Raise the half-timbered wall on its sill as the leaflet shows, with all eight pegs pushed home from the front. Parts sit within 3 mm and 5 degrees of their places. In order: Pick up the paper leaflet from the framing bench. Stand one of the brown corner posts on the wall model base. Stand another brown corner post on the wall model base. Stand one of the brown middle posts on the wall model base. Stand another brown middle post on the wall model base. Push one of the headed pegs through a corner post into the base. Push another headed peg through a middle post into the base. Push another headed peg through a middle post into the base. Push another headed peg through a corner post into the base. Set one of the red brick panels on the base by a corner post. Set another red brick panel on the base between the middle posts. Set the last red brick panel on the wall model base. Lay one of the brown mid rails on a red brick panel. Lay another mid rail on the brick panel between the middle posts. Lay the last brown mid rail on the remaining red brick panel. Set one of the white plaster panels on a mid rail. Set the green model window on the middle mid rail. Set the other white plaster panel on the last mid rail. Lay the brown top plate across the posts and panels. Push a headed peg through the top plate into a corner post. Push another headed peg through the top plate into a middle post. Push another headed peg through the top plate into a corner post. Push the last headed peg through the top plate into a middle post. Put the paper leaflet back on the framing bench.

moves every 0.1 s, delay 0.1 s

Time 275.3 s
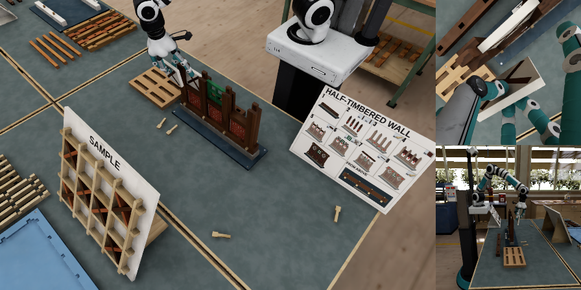C554 R454677468513599509428516432009t500487646i590470645m507510646r493510646l410471645e530566487

R546475467500500502500
R547475468500499502500
R547476470499499503500m497492495
R548477471498499503500
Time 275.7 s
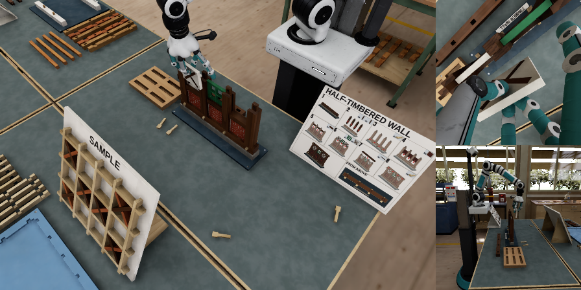C554 R474666453509599509428513432009t500487646i590470645m507510646r493510646l410471645e547557486

R549477472497499503500
R550479473497498504500
R552482475496498504500
R552486478496498502500
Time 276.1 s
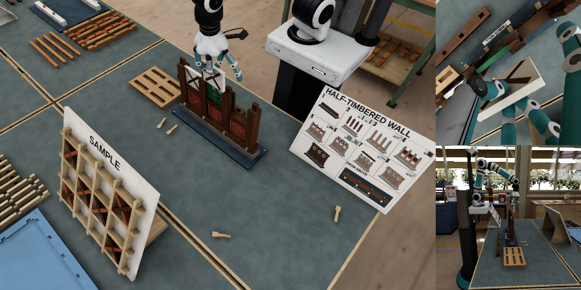C554 R496657441502600506429506430009t500487646i590470645m507510646r493510646l410471645e566551490

R549491482496498501500
R539497486496498501500
R526502492
R514506496
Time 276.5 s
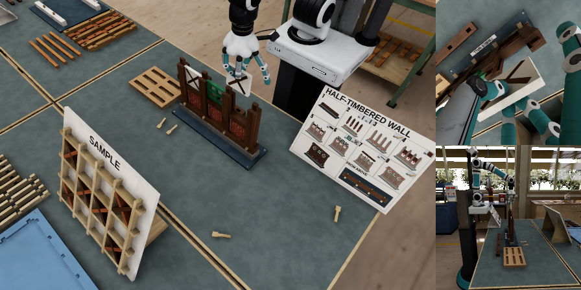C554 R515654433499600501431500428009t500487646i590470645m507510646r493510646l410471645e579549498

R505508499
R500507500
R499503501
hold
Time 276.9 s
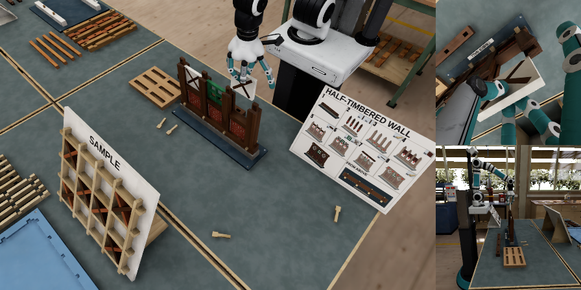C554 R517657432500600501431500428009t500487646i590470645m507510646r493510646l410471645e579549499

R500499501499500500500
hold
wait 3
R499500502m498492496
R498500503
